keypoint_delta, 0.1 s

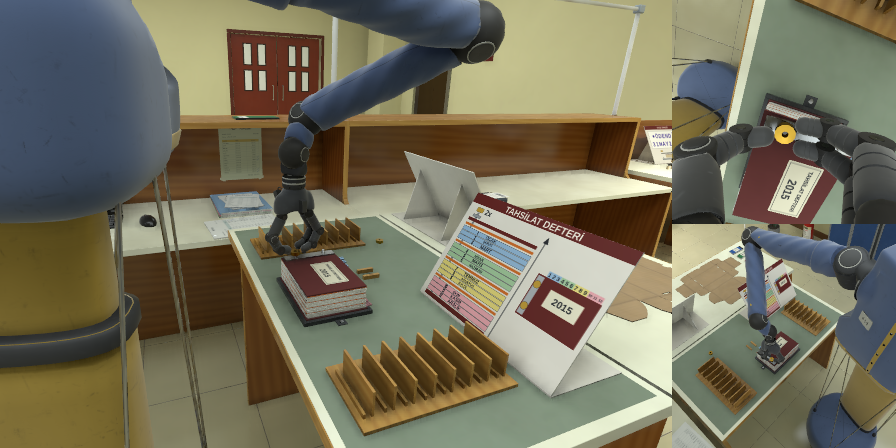R -99 439 1030, 0 100 0, 79 0 61, 23, tips 0 -23 159, 15 22 160, -15 22 160. Base. Camera 1333, 1 33 94, 100 -3 0

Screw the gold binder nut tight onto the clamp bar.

R501502500505501506493501495t500503500i500495500m500495500 B500500500
